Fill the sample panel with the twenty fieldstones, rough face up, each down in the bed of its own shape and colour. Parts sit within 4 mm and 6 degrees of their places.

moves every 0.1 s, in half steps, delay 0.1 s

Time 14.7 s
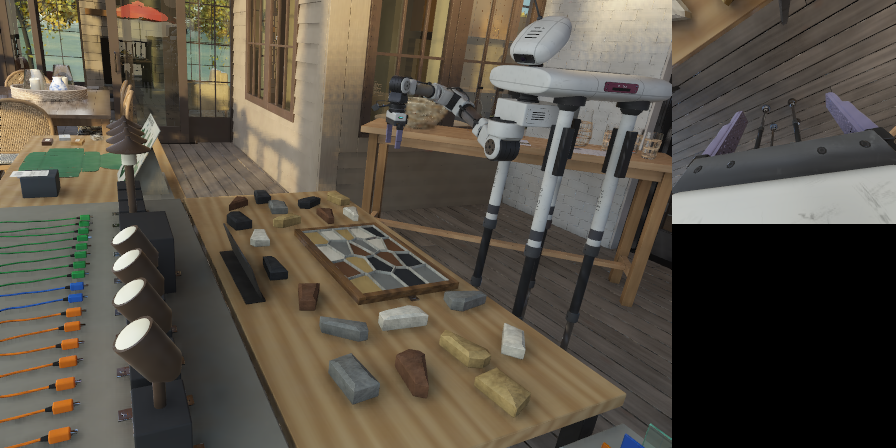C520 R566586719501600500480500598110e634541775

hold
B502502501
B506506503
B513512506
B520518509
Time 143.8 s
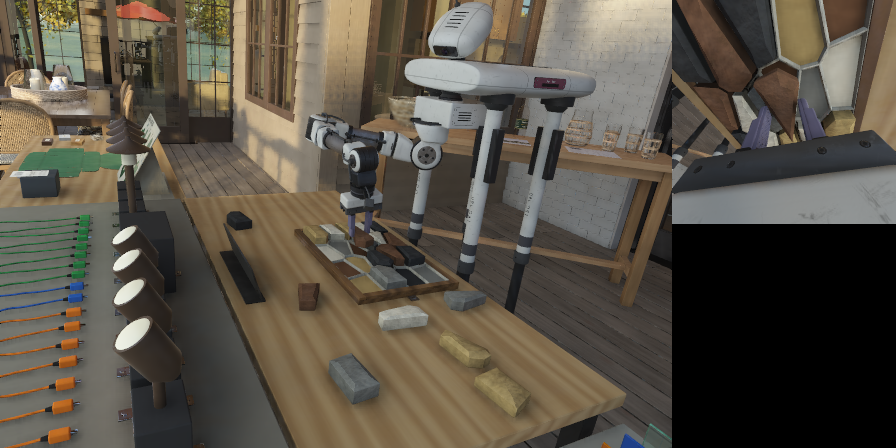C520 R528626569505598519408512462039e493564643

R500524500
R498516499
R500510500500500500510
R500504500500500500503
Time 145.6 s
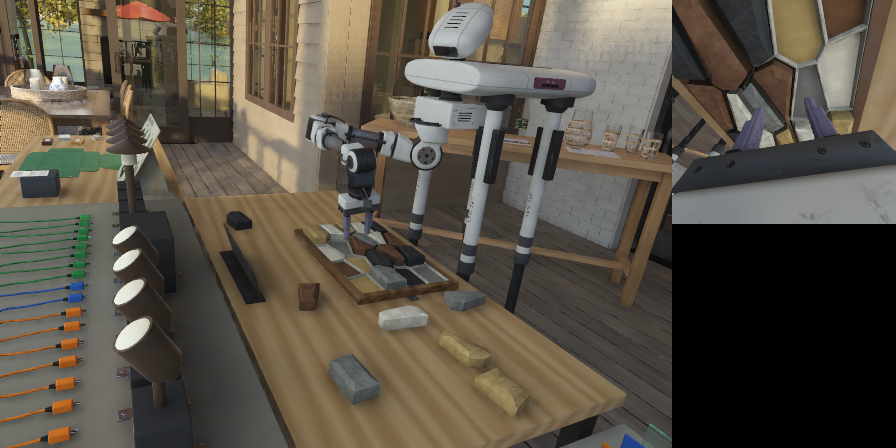C520 R525625571505598518409512460063e493564644

R392480549494494500500e508496587
R376490555493494502500e512500590
R374496556493494502500e514506580
R373502558493494502500e516510572
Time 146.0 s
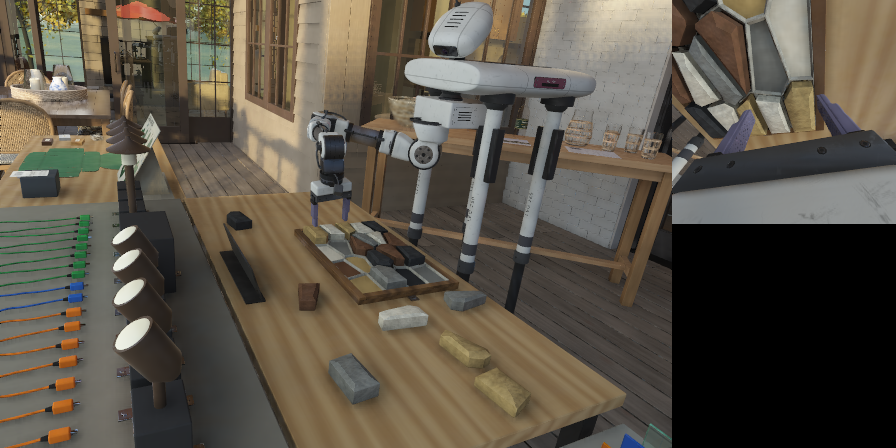C520 R503622580504599514411510456088e494563660

R373502558493494502500e516512564
R373500558493494502500e514512549
R374498556493492502500e511510536
R372500556493492502500e509508527
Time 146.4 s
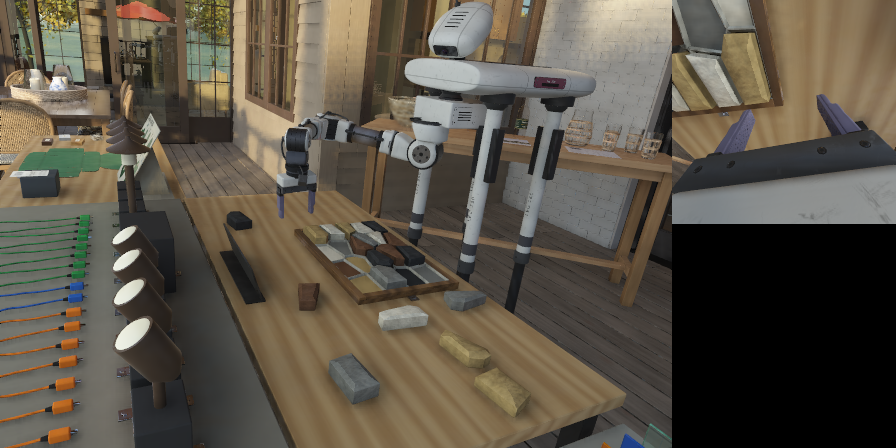C520 R477622592503600509413507452088e498565673

R372502556493494502500e506506516
R374506556493494502500
R374508554493494504500
R381514552493494504500
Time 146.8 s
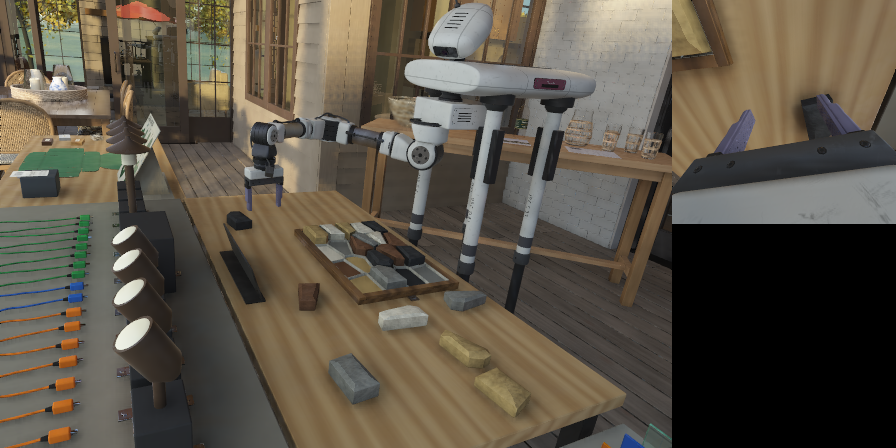C520 R447623605502600503415503447088e499569677

R395516545495494503500e492512481
R428514529497496503500e492502481
R459506514
R484502504
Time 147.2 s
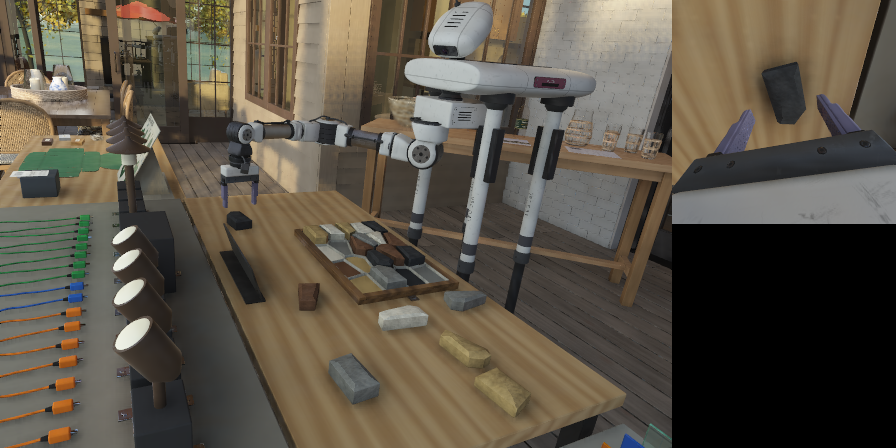C520 R432626612500600500417501445088e497570674

hold
hold
hold
R503520497498498499484
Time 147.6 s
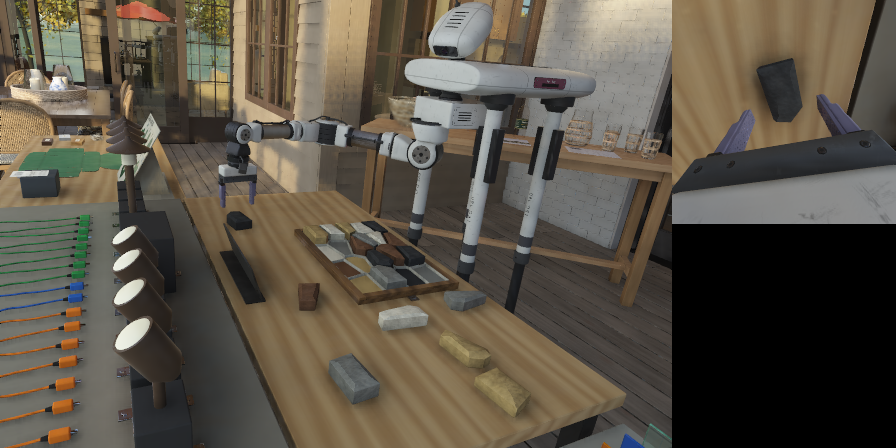C520 R431626612500600501417500445088e497570674

R505540495
R505550497
R502544499
R501532498500498500500
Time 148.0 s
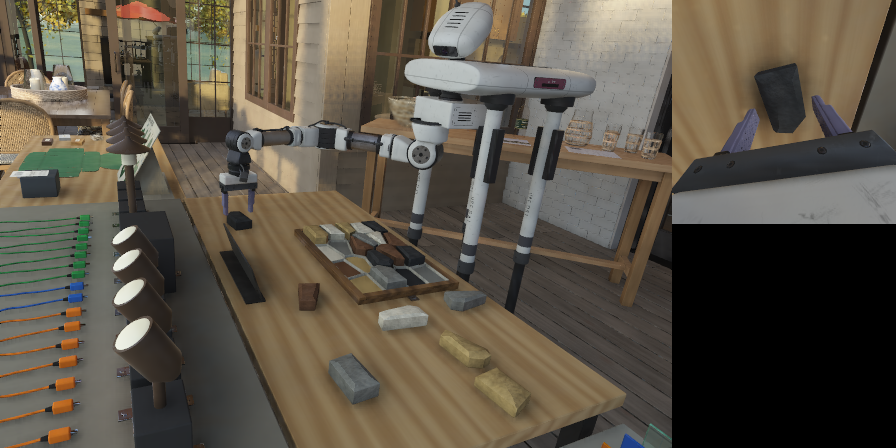C520 R432634612500600500417500444072e497575674

R501520498
R500510500
hold
hold
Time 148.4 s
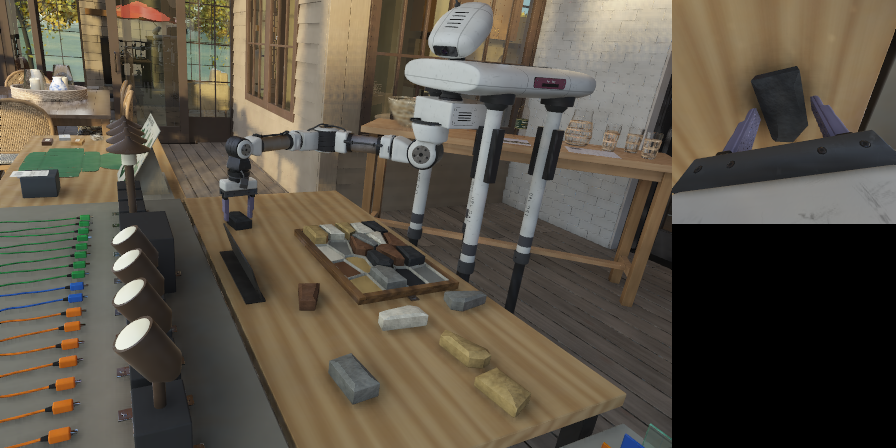C520 R432637612500600500418500443072e497577674

R500500500500500500474
hold
hold
hold
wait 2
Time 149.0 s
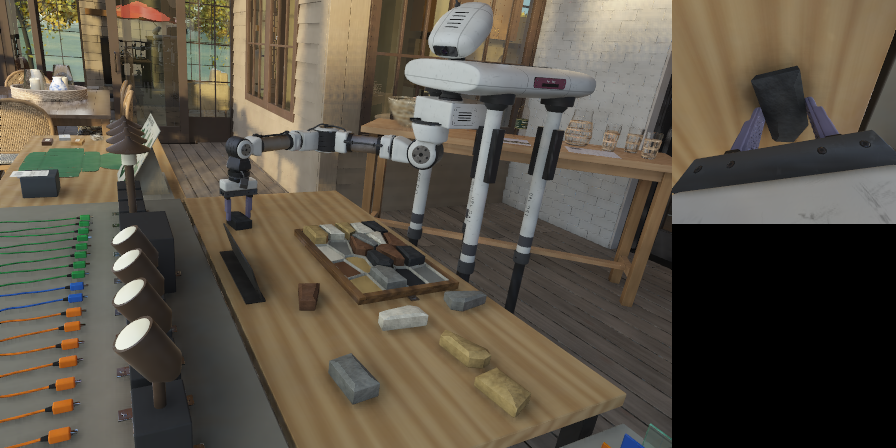C520 R432637612500600500418500443057e497577674

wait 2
R500484500
R501464498
R501432498e502460501
R507410496e501448498
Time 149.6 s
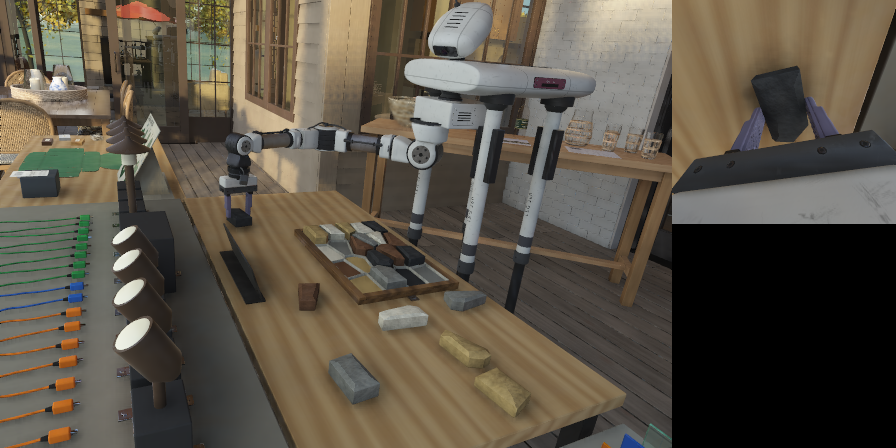C520 R432633612500600500418500443057e497576674

R527420484e505458505
R550446466500502500500e503474505
R580476448500504500500e505488512
R602488433500504500500e505494512
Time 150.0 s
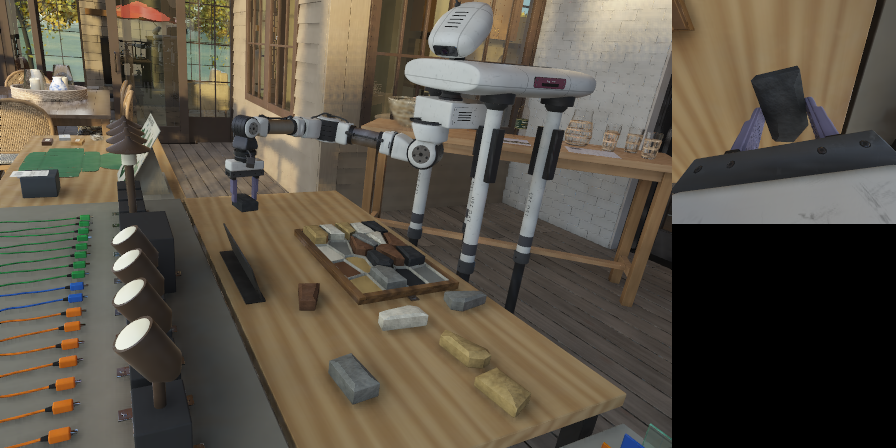C520 R441619605500600500417500444057e498567676

R616496427498504499500e503494505
R617498423498504499500e498496493
R617500423500506500500e493496480
R620498422500506500500e491494473
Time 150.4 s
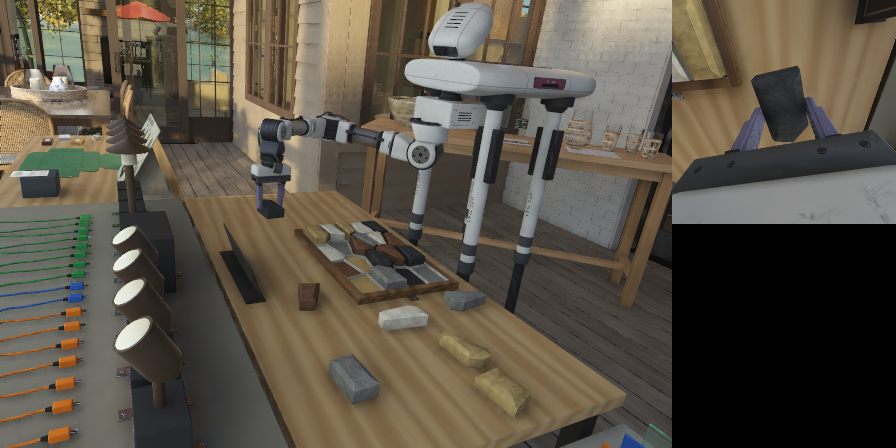C520 R462618592499600499415499447057e499567676

R621500422e489492464
R619498423498504499500e487492455
R617498423498506501500e485492438
R618498421e485490430
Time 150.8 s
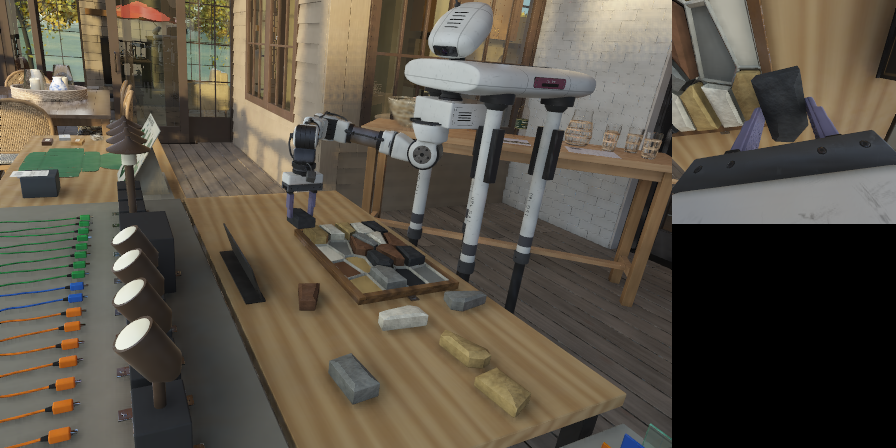C520 R487619577498600499413498450057e496565669

R620498422500504500500e486486418
R619498423500504500500e489488408
R619498423500506500500e493490401
R619498423498506499500e500488395
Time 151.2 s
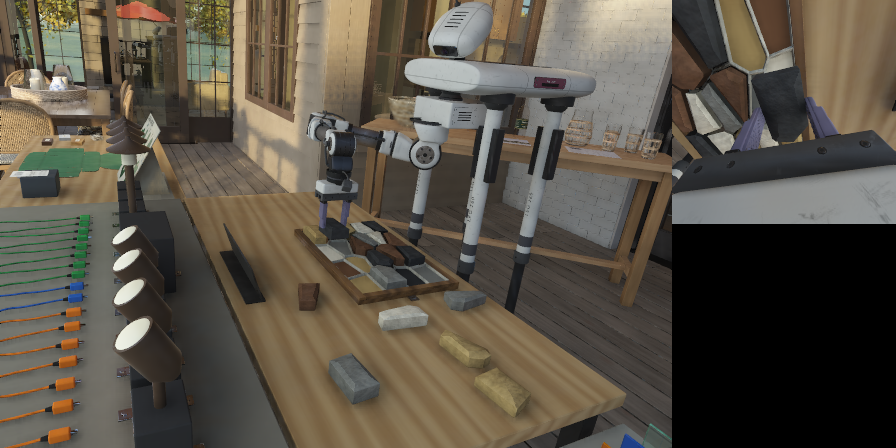C520 R514619559497600499412497453057e493562647

R619496423498504499500e506490390
R619496425498504501500e516488382
R619500423499504502500e523490378
R617506425500504500500e532496378
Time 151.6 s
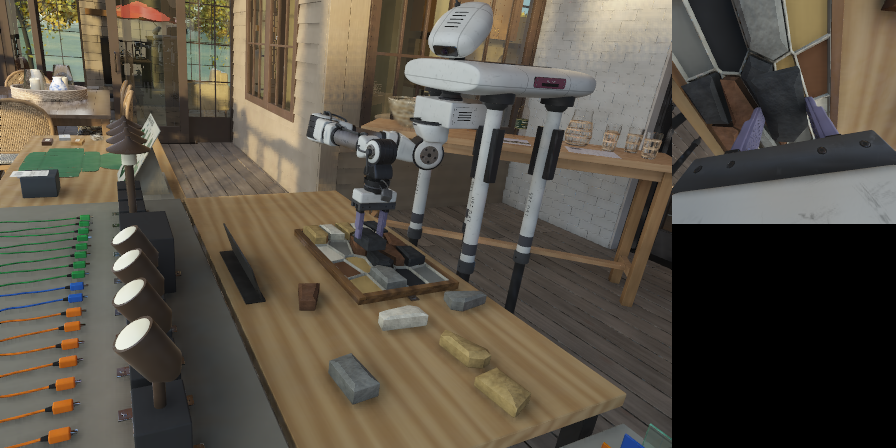C520 R535619545496600498410496456057e494560629

R609508429498504499500e537498388
R597510438498504501500e540502401
R567508457e532500432
R537502477500502500500
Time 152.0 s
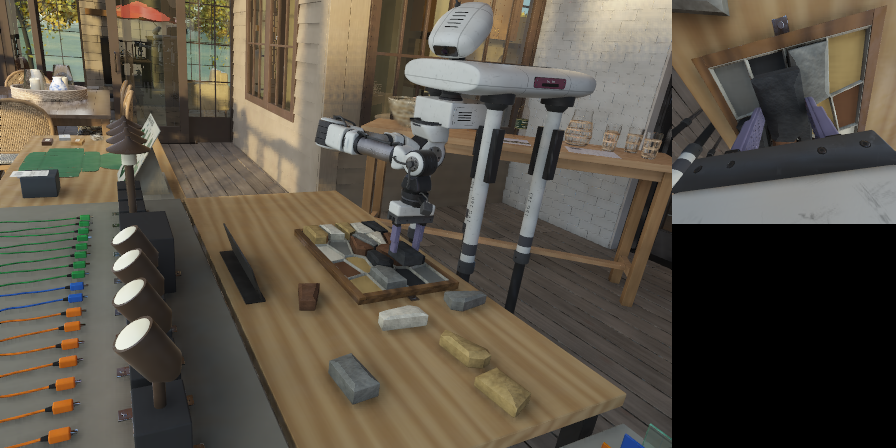C520 R557621531495600498409495459057e502560605

R510500492
R502498499
hold
hold
R499514502500498500500
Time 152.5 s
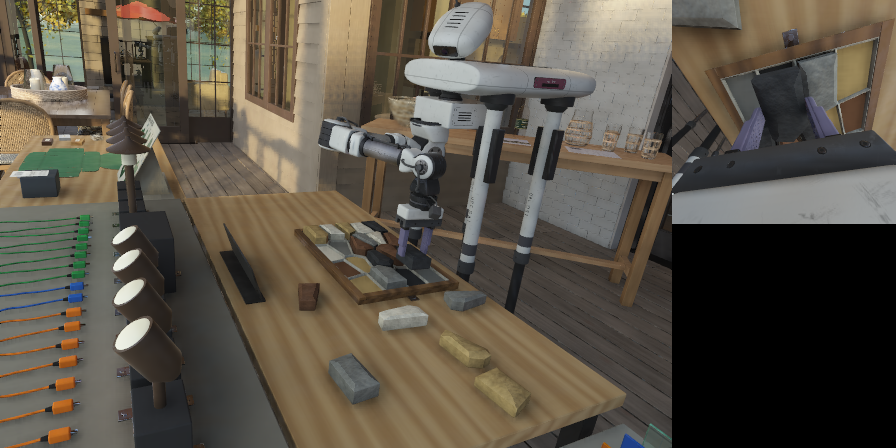C520 R560622530496600498409495459057e505560600

R501532504
R501542504501498498500
R501538502
R499530502
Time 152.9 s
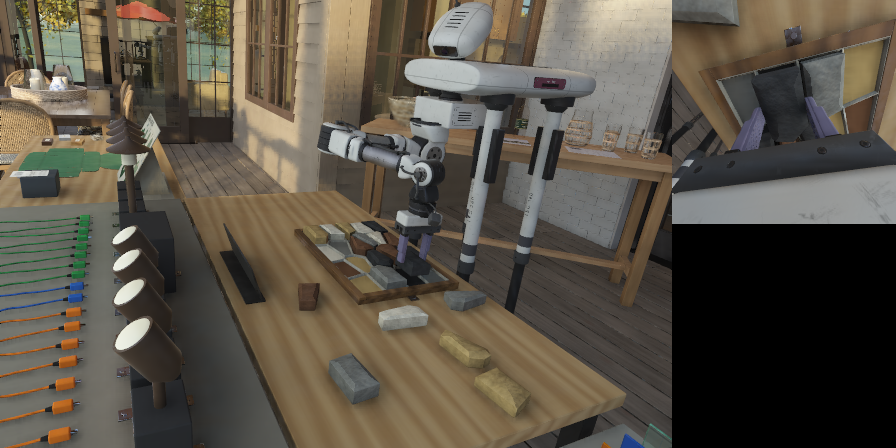C520 R560628530497600499409496458057e504565600

R502522501e501504498
R500514500
R498510499499500502510
R500504500500500500503
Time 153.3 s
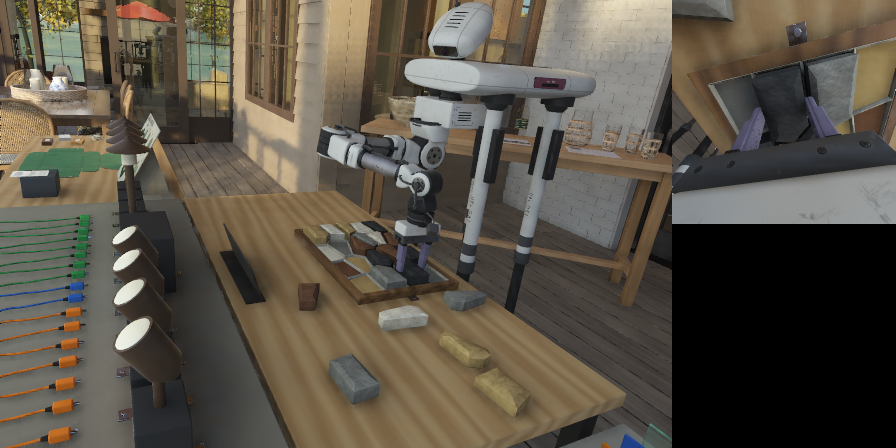C520 R560633530497600499409496458057e504566600

R502498501500500500507
R500486500
R500476500
R500480500
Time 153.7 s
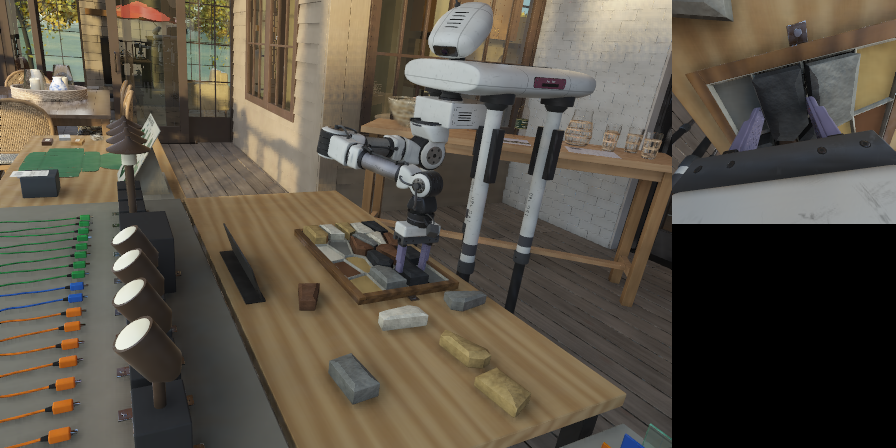C520 R560632530496600498409496458061e504566600

hold
hold
hold
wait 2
R500492500
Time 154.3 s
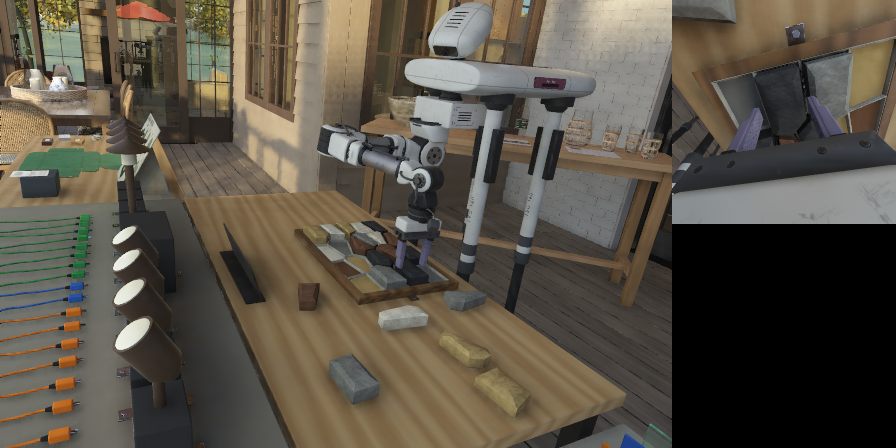C520 R560630530496600498409496458064e504564600

R502484499500496500515
R511472490500486500500
R521464483500472500500
R537466470502452501500e524484465
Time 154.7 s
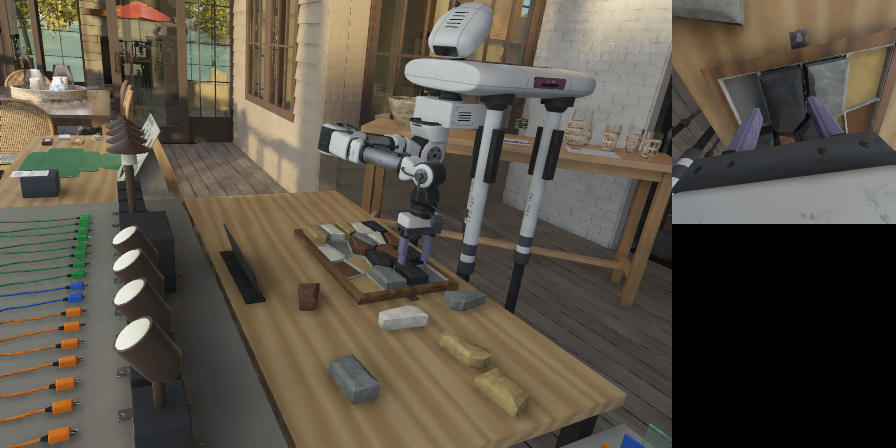C520 R562625529496600498414496449065e505563598

R549476461504434499500e534494449
R557488455504424499500e540504442
R557498455502422499500e542512443
R557500455502422501500e543512445
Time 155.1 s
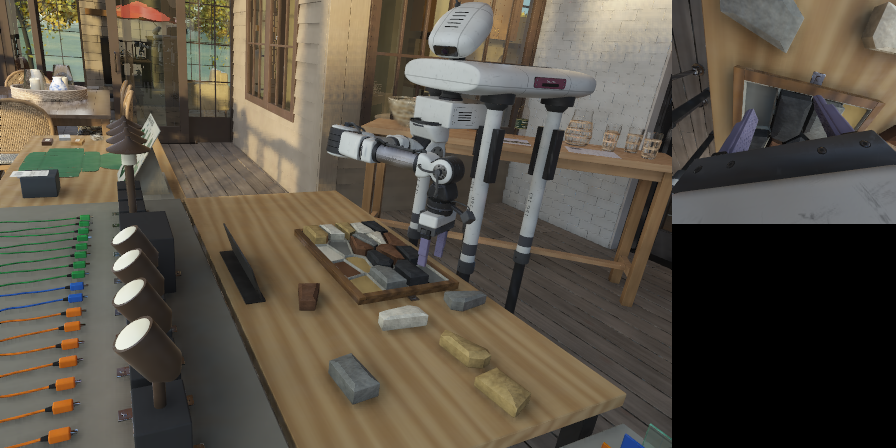C520 R571622521498600499443498418079e511562590

R557502455501422498500e547508446
R560506453501422498500
R557510455501424498500
R554514458500428500500
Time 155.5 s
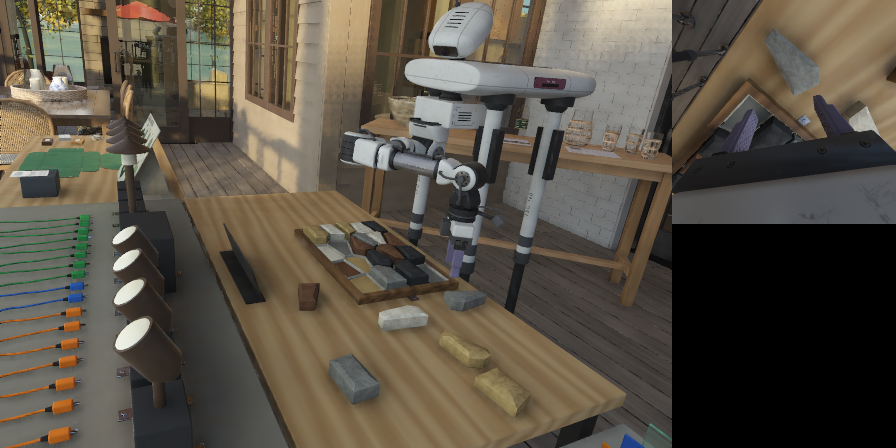C520 R583622512499600500496500400079e520564579

R547516463500436500500e543514464
R532512473500456500500e531506475
R516508486500476500500e515500489
R505504495498490499500
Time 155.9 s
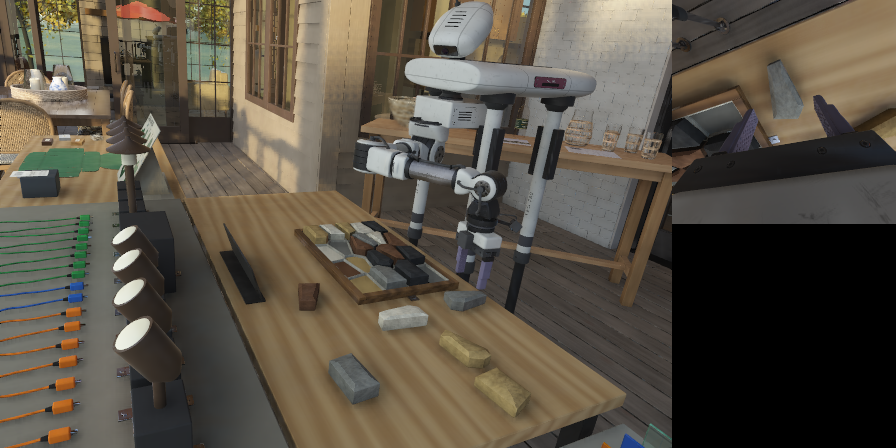C520 R592626505500600500535500406079e530568570

R502500499
hold
hold
R501520502502498499483
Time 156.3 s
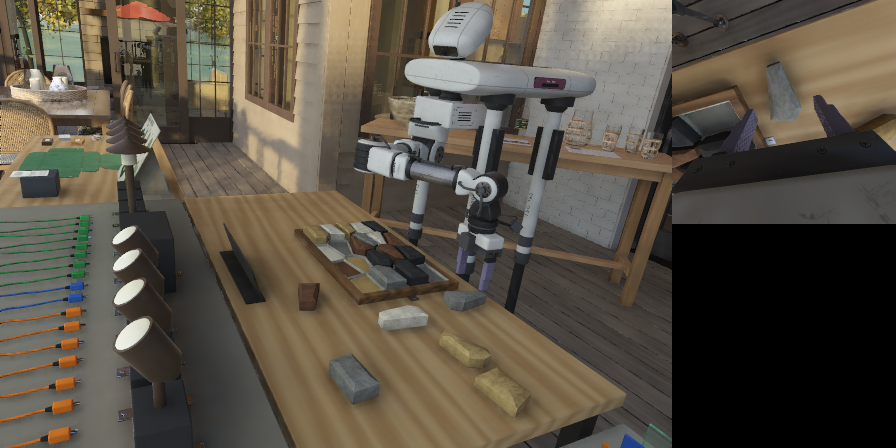C520 R592626505500600499536500407079e530567570

R500540506
R500550506
R501546504500498500500
R499534502
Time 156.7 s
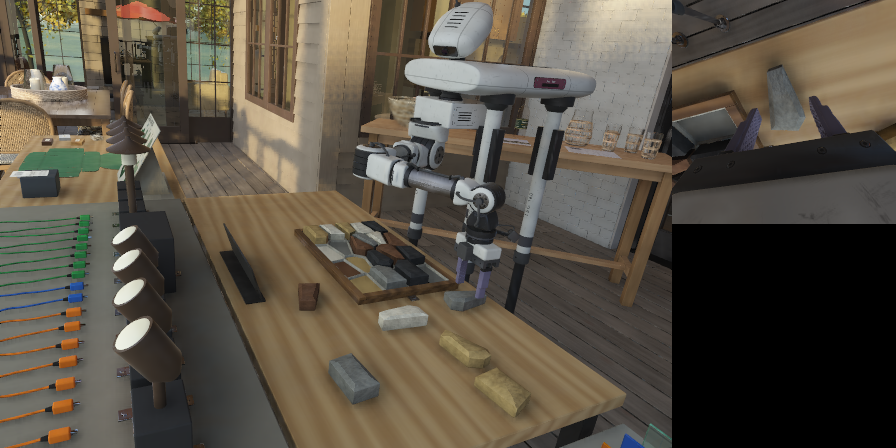C520 R592633506501600501537500407062e529571570

R500522500
R500510500
R500504500
hold
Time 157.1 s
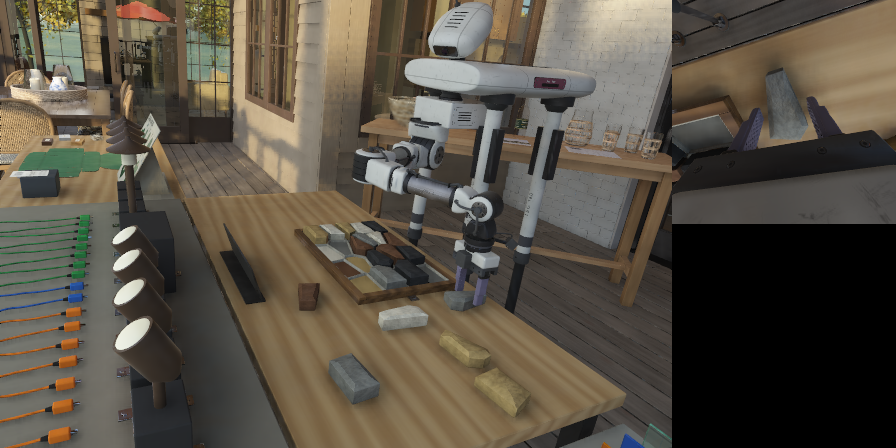C520 R592637506501600501538500408062e529575570

R498500499500500500475
hold
R500500500
hold
hold
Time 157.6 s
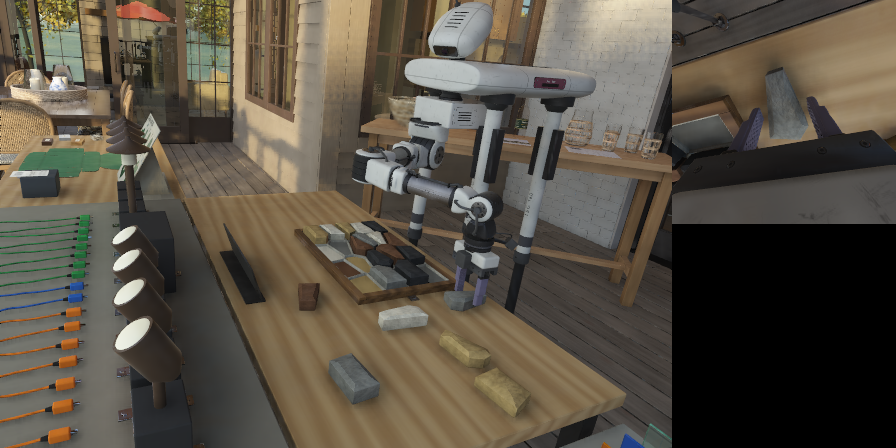C520 R592637506501600501538500408051e529575570

hold
hold
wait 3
R500484500e502484499
R500462500
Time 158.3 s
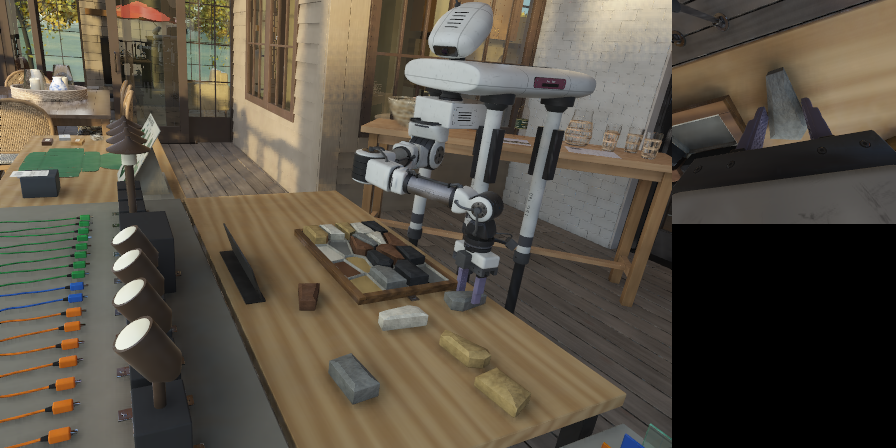C520 R592637506501600501538500408048e529574570

R500430500
R495410505500504500500
R476420521501514498500e478460519
R452446541503528497500e452468541
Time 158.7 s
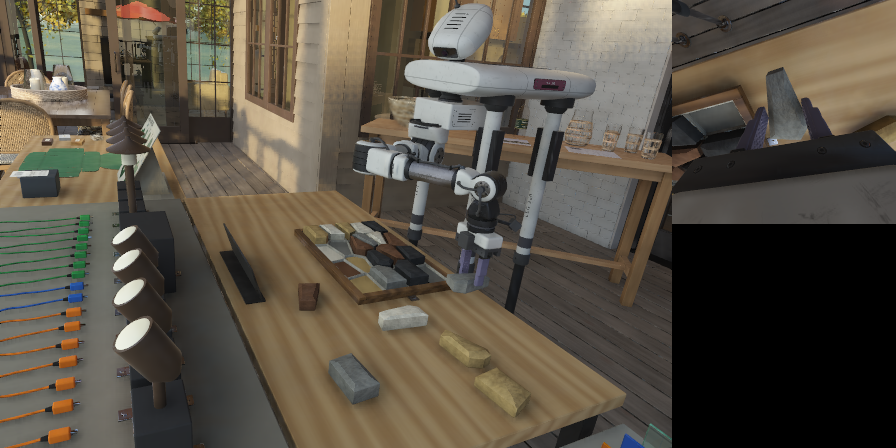C520 R591623506501600500536500407048e529568571

R421474564503546497500e424484569
R400492584505560497500e410494592
R387500593507566496500e408498608
R384500596507568496500e416498619
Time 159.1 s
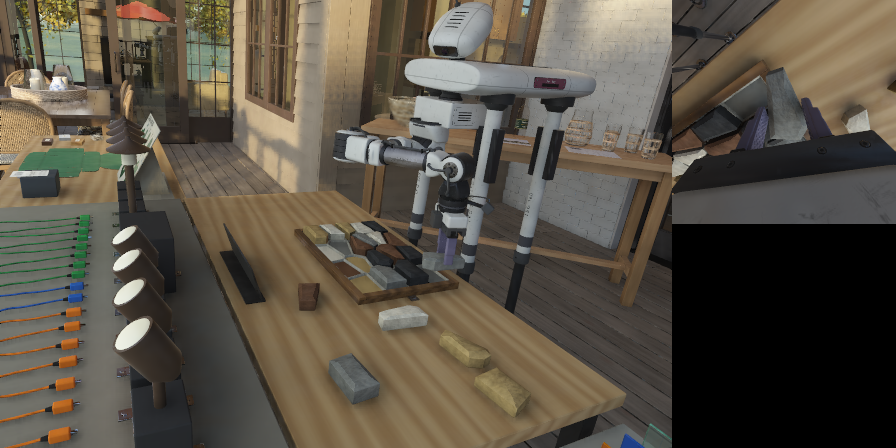C520 R572618523504600502496503400048e510564590

R384500596509568498500e424500627
R384500598509568498500e437496630
R384500596509568498500e449496633
R382500595511568499500e460496636
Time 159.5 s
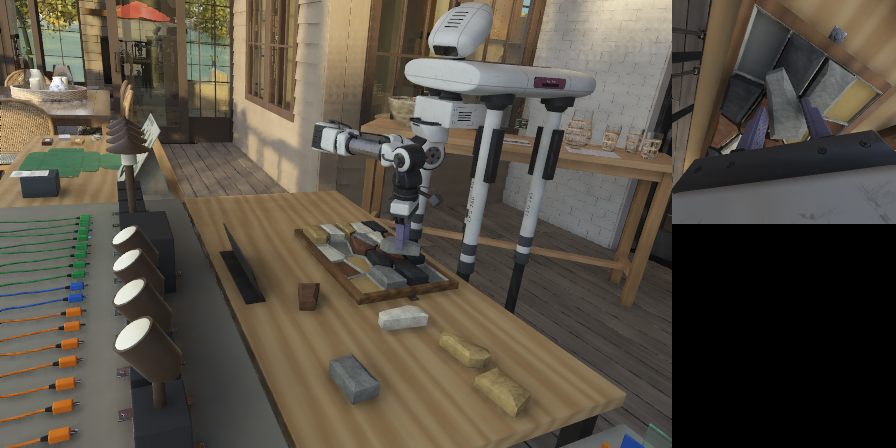C520 R551618540507600504456507411048e499564610

R382502597511568499500e473496636
R384506596511568499500e484496634
R392510590511564499500e493498622
R405514579510556501500
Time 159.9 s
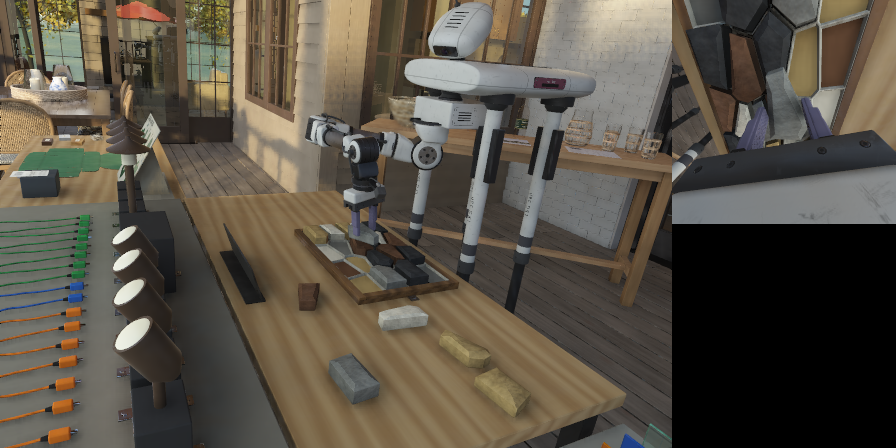C520 R525620562512599507416514447048e493564645

R434510555508538500500
R463506530504522501500
R487500511
R497498503502502501500
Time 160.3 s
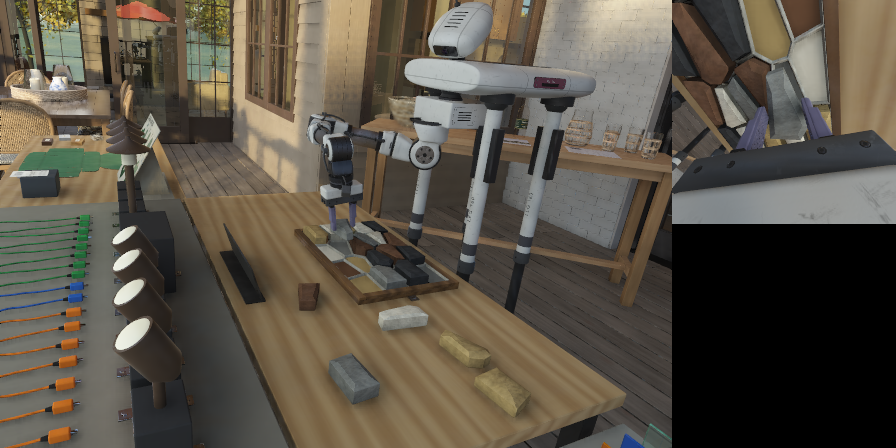C520 R515621570513599508408515465048e493564654

R500498500
hold
R500502500
R502516501
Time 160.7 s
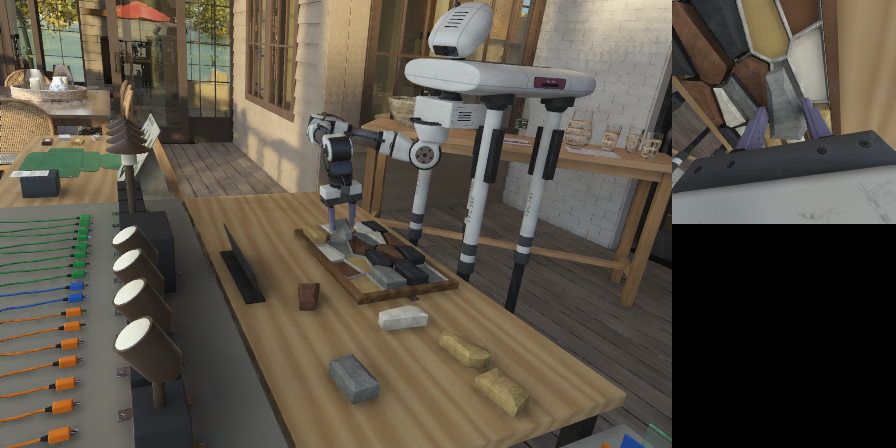C520 R515622570513599509408515465048e493564654

R502532501500498500500
R502540501e498520501
R502538501501498498500e498518499
R502530501e499512498
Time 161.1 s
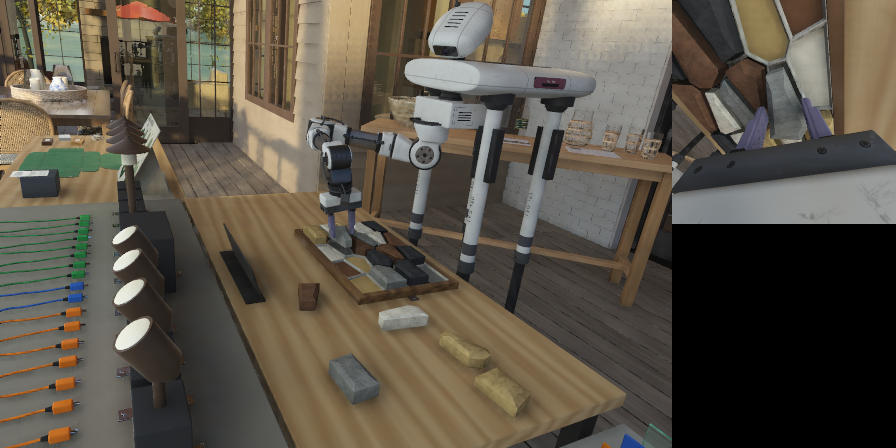C520 R516628570513599509408515464048e493567654

R500522500e499506502
R500514500
R500510500499500502510
R500504500499500502504
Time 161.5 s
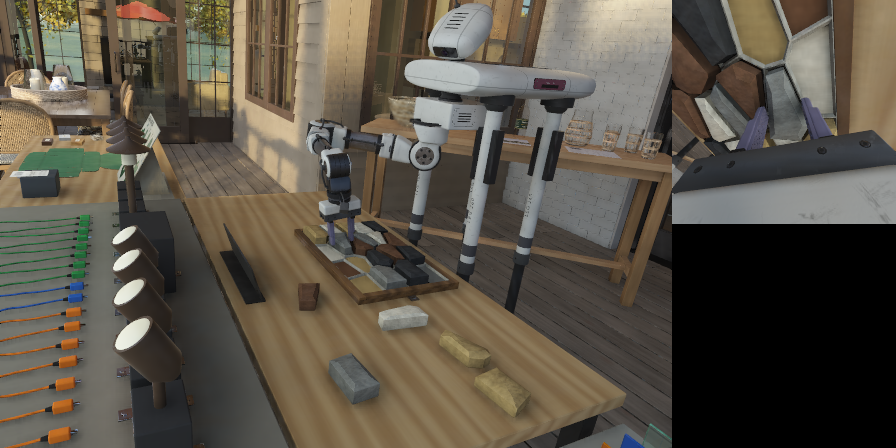C520 R516633570513599509408516463048e493569654

R500500500500500500508
R500486500
R502476501
R499480502
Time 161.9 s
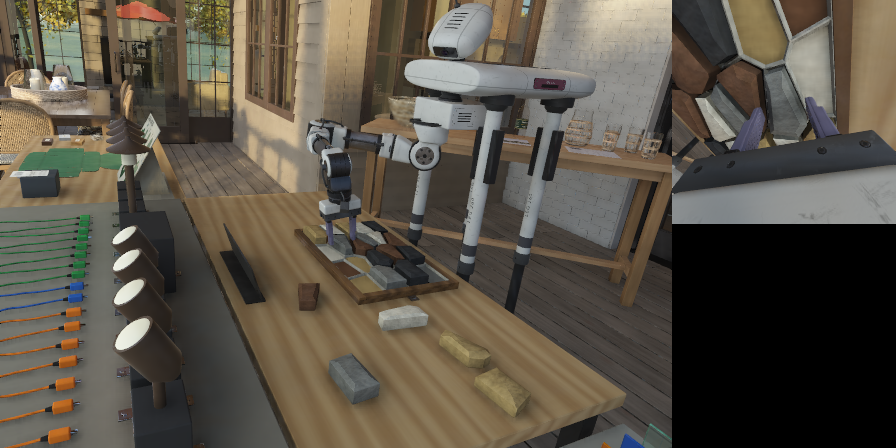C520 R516631570513599509408516463058e493569654

hold
R500500500
hold
hold
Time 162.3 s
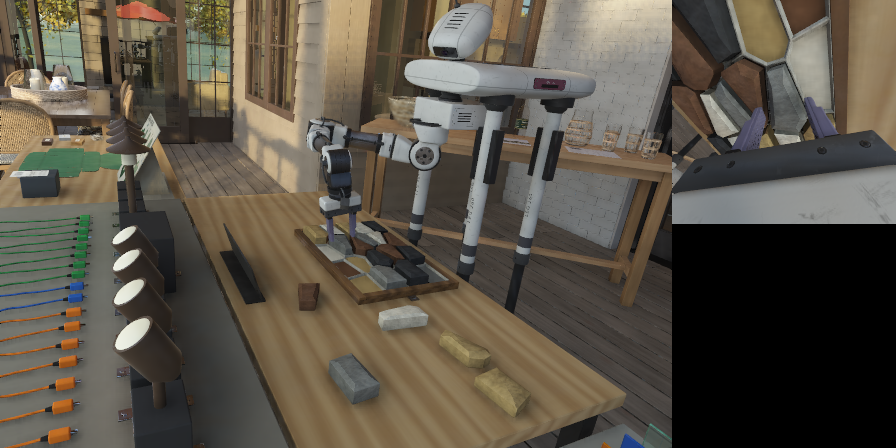C520 R516630570513599509408516463056e493568654

hold
R500494500
R499486496500500500531
R497476479498496501500
R494470459495492505500
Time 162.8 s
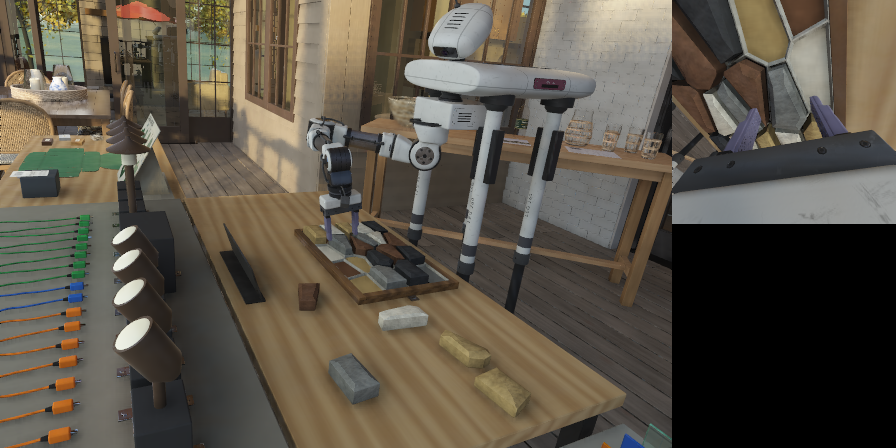C520 R516627568513599508409515462084e493567653

R489474431491490510500e499480442
R487482408490486514500e499484423
R486498401490484514500e502494414
R488510410491486512500e505502427
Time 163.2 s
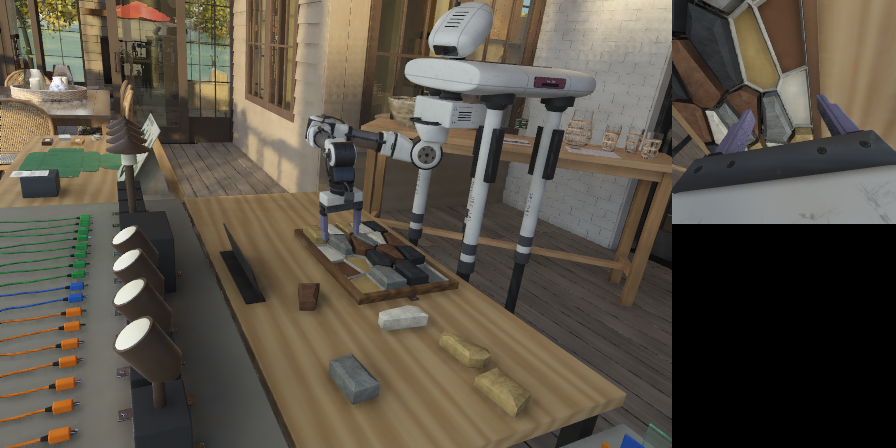C520 R513624552505600503412506453087e493565638

R489514437494490509500
R493510465497494505500
R497504487497498503500
hold
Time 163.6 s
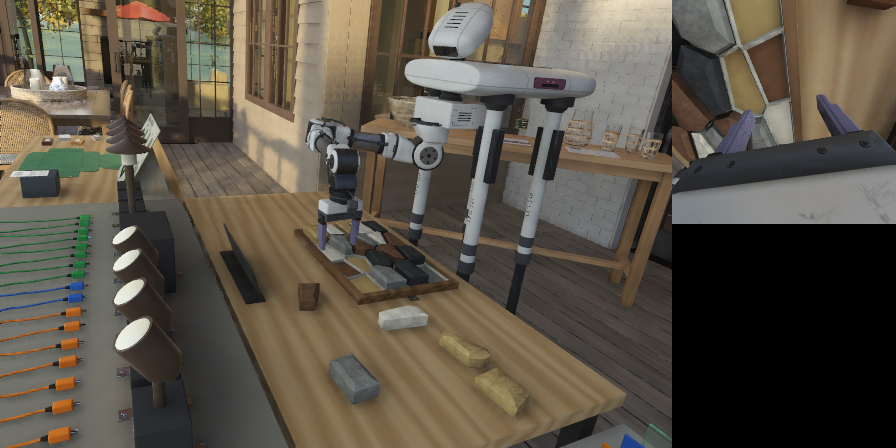C520 R512626543500600500414500449087e493565631

R500500500
hold
hold
B500502500
B499505500
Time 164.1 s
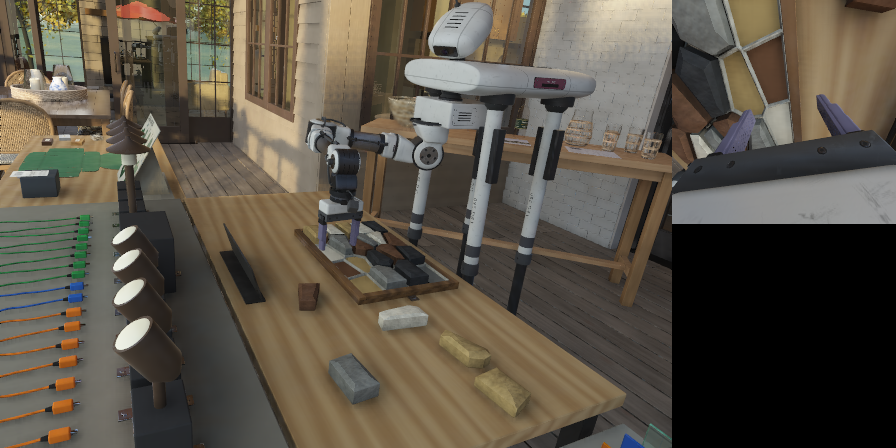C520 R512626543500600500414500449087e494565631

B499508500
B498511500
B498514500
B498518500
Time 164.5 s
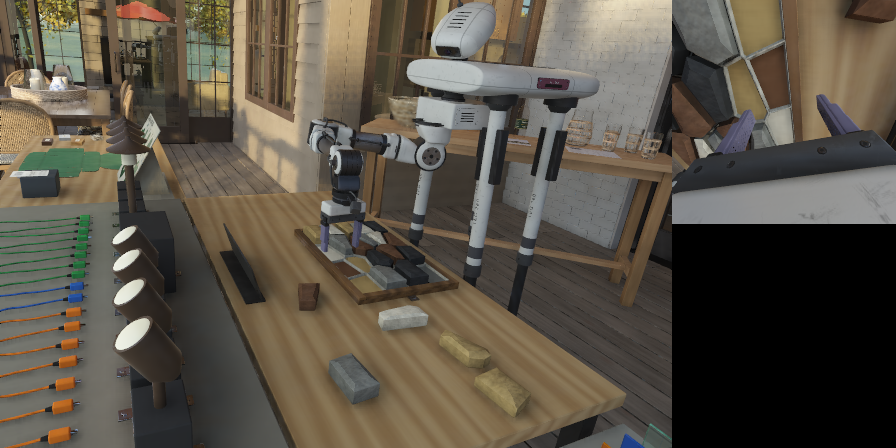C520 R514626539500600500414500449087e496565628

B498521500
B497524500
B496526500
B496529500
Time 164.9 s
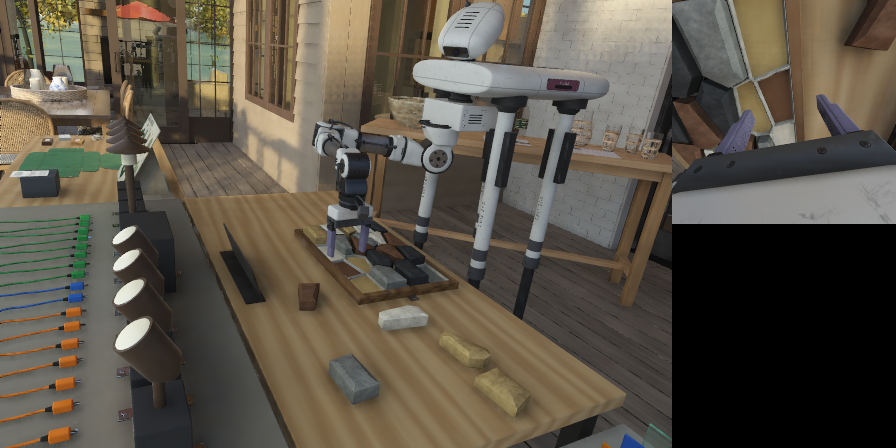C520 R519626531500600500414500449087e501565619

B496532500
B496535500
B495537500
B494538500
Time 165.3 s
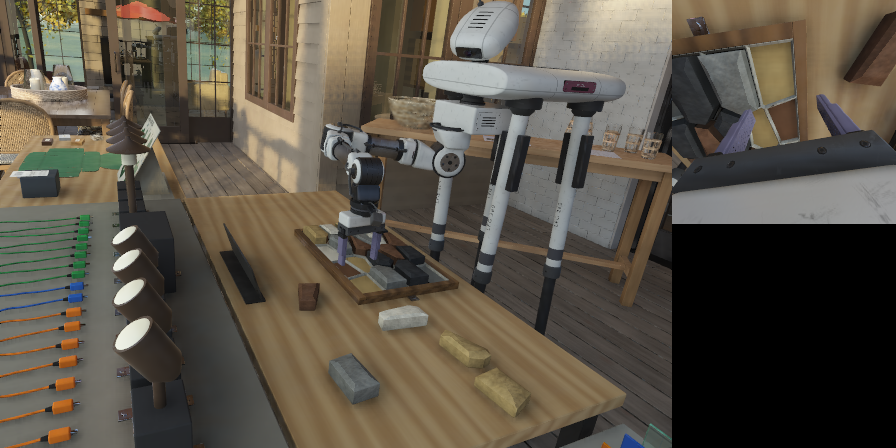C520 R526626519500600500414500449087e508565607

B494540500
B495542500
B495544500
B494545500
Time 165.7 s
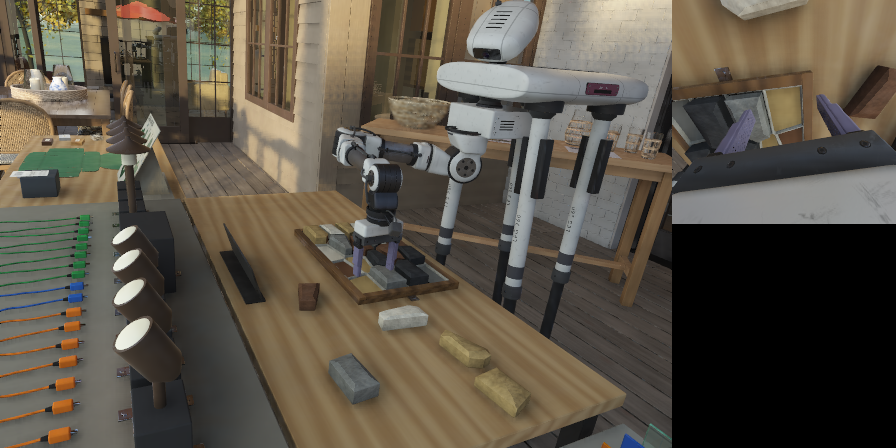C520 R535626504500600500414500449087e517565592

B494546500
B494547500
B494547500
B493548500
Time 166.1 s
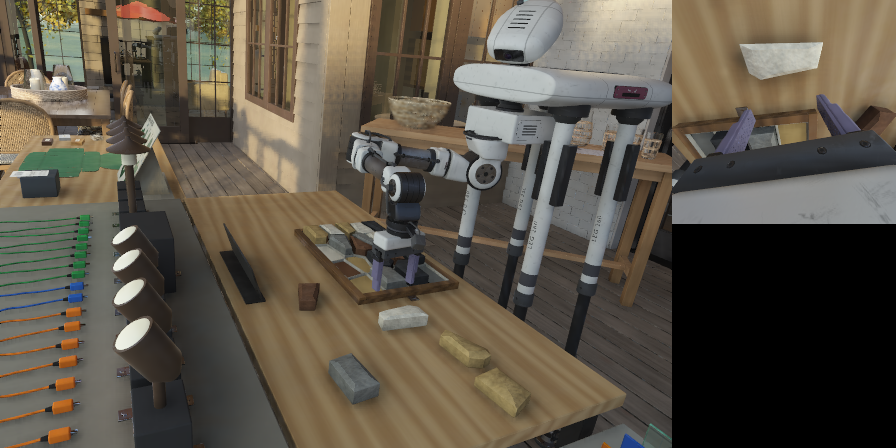C520 R546626487500600500414500449087e527565576

B493548500
B494548499
B494547499
B494546500
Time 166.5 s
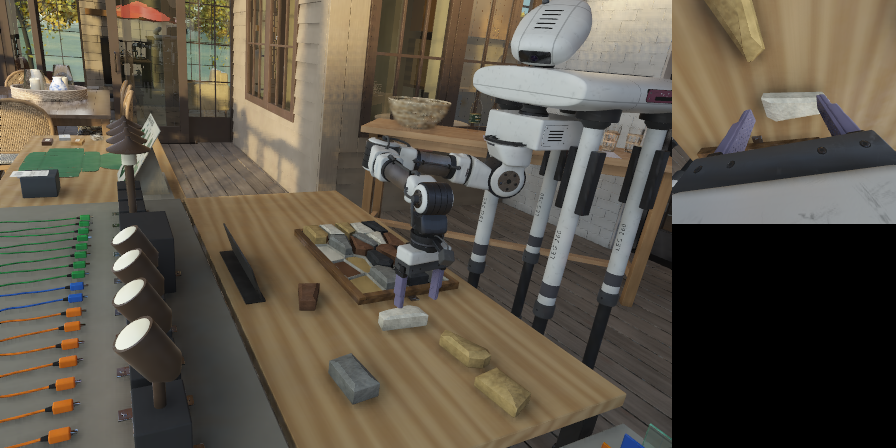C520 R556626470500600500414500449087e538565559

B494545500
B494545500
B494544500
B494542500
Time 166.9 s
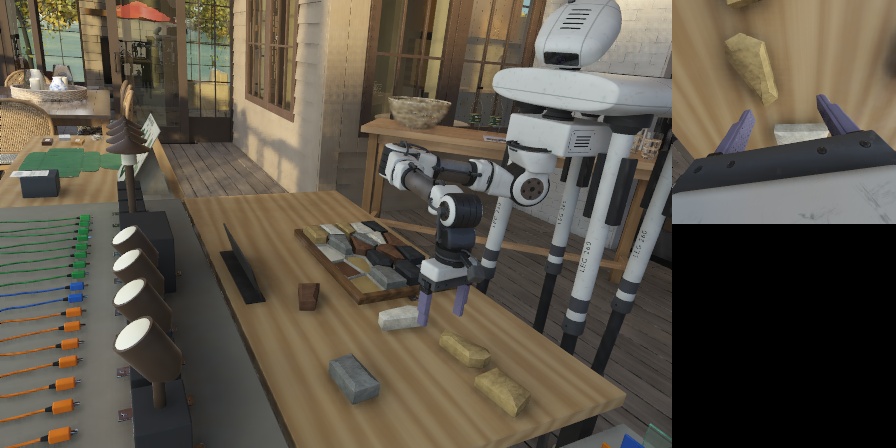C520 R566626454500600500414500449087e548565543

B495540500
B495538500
B495536500
B495534500
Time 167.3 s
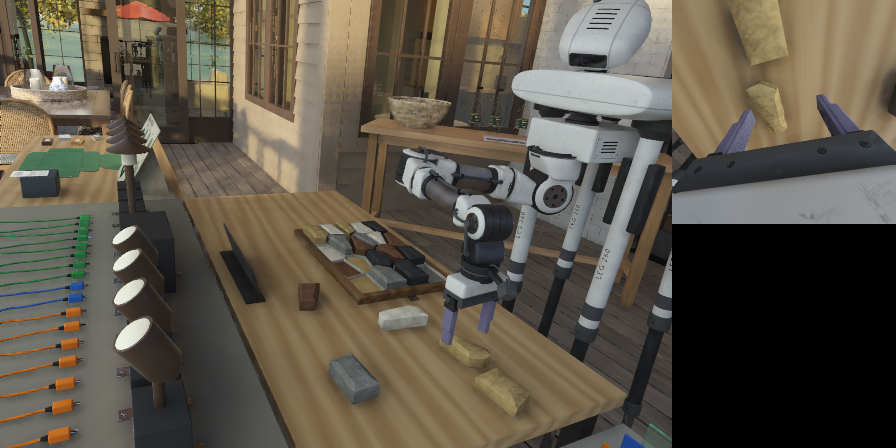C520 R573626442500600500414500449087e554565532

B496531500
B496529500
B497526500
R500500500 B497523500
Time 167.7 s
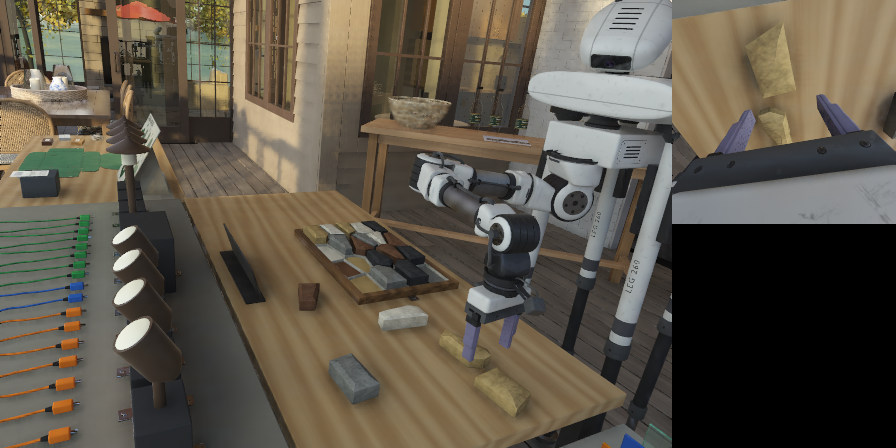C520 R580626431500600500414500449087e561565521

B498520500
B498517500
B498514500
B498510500
